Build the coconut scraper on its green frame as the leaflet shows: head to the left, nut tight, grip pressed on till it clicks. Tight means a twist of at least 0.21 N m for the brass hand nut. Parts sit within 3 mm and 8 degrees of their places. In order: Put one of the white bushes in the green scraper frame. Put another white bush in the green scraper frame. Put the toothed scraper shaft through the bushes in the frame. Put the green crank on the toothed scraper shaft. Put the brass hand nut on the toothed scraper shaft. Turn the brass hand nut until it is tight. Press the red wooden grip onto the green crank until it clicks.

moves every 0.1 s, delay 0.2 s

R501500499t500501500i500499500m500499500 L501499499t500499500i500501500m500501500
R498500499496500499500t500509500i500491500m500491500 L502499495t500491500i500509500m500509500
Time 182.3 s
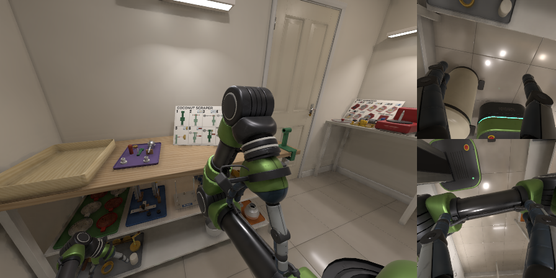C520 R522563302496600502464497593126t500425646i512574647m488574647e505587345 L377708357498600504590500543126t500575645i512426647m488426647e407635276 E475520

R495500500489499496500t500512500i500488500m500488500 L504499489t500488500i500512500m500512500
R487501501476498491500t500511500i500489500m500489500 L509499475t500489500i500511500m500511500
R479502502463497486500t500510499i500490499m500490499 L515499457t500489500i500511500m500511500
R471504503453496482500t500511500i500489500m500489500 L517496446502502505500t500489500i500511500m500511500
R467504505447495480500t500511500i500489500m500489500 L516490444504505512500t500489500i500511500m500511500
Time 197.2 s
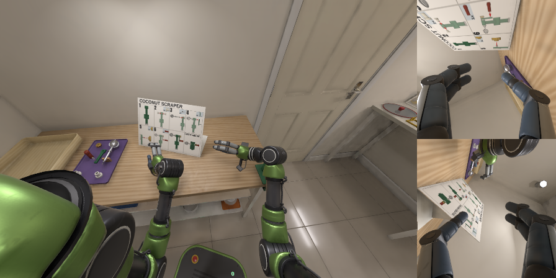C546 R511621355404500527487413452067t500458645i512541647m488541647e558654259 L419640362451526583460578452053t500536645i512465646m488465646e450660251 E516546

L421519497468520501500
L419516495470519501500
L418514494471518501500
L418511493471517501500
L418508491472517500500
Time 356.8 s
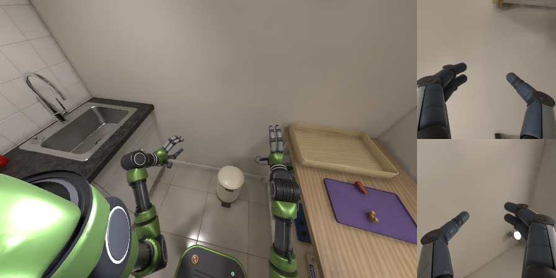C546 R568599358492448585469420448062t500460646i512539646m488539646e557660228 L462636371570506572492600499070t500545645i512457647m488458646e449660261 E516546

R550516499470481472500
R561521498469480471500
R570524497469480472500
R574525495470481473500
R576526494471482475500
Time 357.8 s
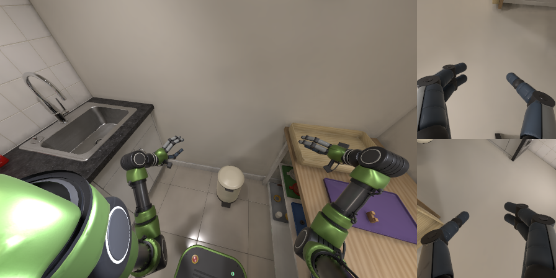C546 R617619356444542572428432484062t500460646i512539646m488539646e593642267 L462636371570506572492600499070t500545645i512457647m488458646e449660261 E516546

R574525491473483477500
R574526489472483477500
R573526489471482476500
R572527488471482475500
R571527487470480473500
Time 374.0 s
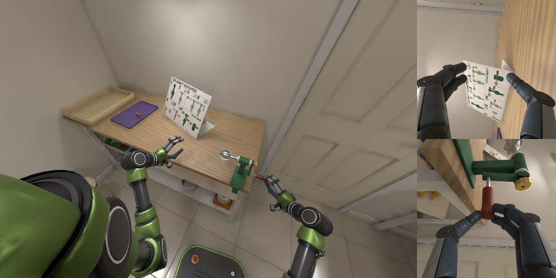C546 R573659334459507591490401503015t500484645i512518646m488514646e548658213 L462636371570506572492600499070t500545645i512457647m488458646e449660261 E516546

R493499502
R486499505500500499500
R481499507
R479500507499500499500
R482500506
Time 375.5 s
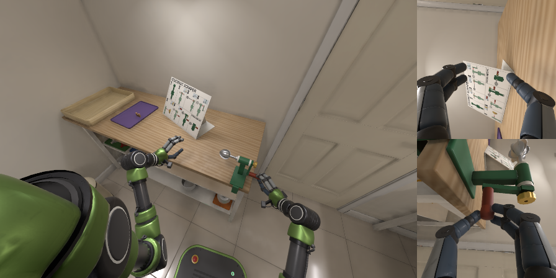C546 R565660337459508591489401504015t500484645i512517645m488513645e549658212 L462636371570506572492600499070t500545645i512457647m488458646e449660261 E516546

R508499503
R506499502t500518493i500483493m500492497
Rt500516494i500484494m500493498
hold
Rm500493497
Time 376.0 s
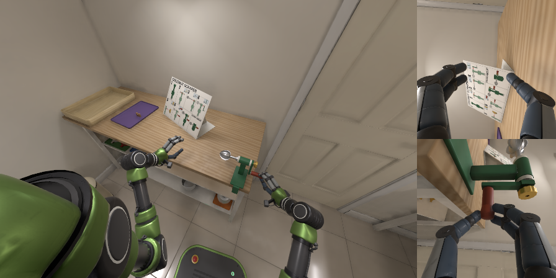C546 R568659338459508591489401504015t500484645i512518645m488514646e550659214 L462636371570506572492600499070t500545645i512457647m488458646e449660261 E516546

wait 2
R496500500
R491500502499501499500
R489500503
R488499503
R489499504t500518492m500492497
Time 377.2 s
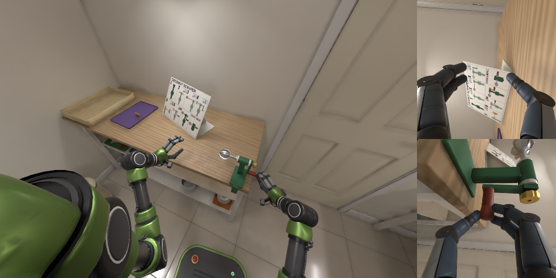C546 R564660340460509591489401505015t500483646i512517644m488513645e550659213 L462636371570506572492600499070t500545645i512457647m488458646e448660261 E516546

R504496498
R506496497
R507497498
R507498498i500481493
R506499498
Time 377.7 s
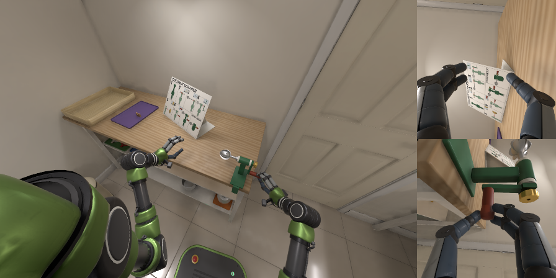C546 R566660339459509591489401505015t500484645i512518645m488513645e551659214 L462636371570506572492600499070t500545645i512457647m488458646e449660261 E516546

hold
hold
hold
R502500499
R501500500t500523488i500479492m500484493
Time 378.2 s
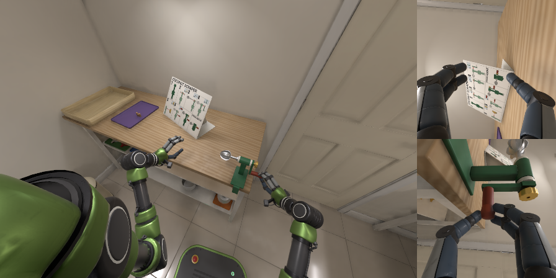C546 R568659339459509591488401504014t500485645i512519646m488514645e551659214 L463637371570506572492600499070t500545645i512457647m488458646e449660261 E516546

R501500500
R500500500
R500500500
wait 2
R500502500500500501500
R499503500501500503500
hold
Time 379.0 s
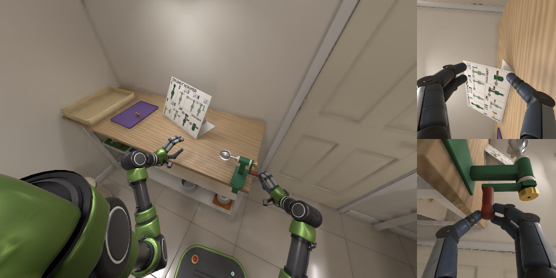C546 R567659339459509591489401504014t500485645i512519646m488514645e551659214 L463636371570506572492600499070t500545645i512457647m488458646e449660261 E516546

hold
hold
hold
R500500499499501501500t500512496i500489497m500492497
R500500499499501502500t500500501i500499500m500499500
R500500499499501501500t500499500i500501500m500501500
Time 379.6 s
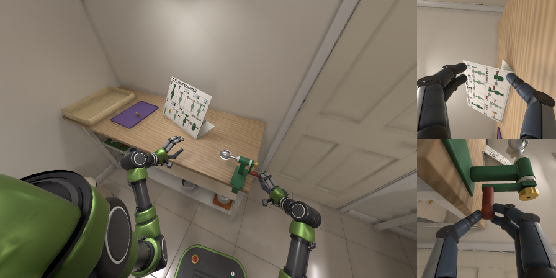C546 R567660339458507591491400503014t500485645i512519646m488514645e551659214 L463636371570506572492600499070t500545645i512457647m488458646e449660261 E516546

R500499498500500499500t500498499i500503500m500503500
R502499494t500497499i500503500m500504500
R505498488t500491500i500508500m500509500
R513497474t500483500i500517500m500518500
R522496462t500482500i500516500m500519500
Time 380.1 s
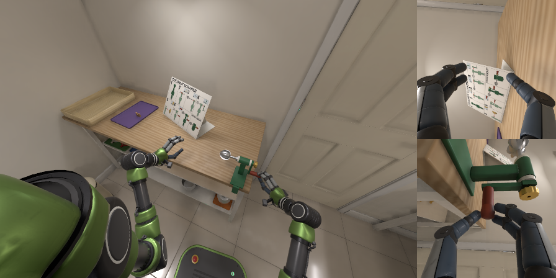C546 R567660338459507591491400504022t500481645i512522646m488518646e550659213 L462636371570506572492600499070t500545645i512457647m488458646e449660261 E516546

R533497456i500510500
R540497459m500507500
R537498469
R527498480
R515499489
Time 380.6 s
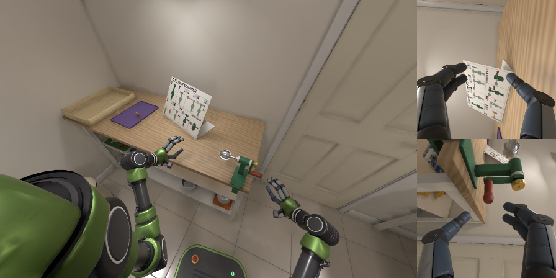C546 R580659323459507591491400504059t500462645i512538646m488537646e543658212 L463636371570506572492600499070t500545645i512457647m488458646e449660261 E516546

hold
hold
hold
hold
hold
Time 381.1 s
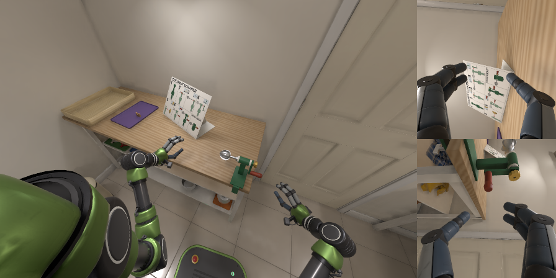C546 R583659321459507591491400504059t500462645i512538646m488537646e543658214 L462636371570506572492600499070t500545645i512457647m488458646e449660261 E516546

hold
hold
hold
hold
hold
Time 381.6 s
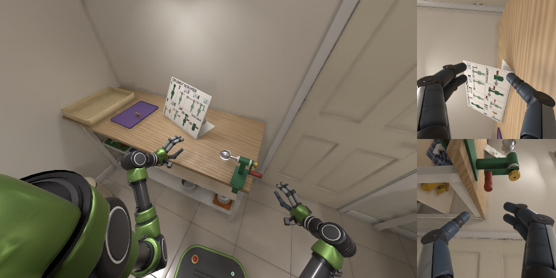C546 R583659321459507591491400504059t500462645i512538646m488537646e543658214 L462636371570506572492600499070t500545645i512457647m488458646e449660261 E516546

hold
hold
hold
hold
hold
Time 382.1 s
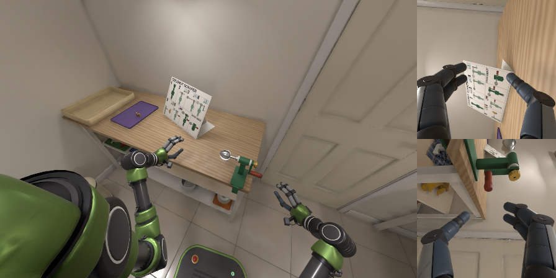C546 R583659321459507591491400504059t500462645i512538646m488537646e543658214 L462636371570506572492600499070t500545645i512457647m488458646e449660261 E516546

done
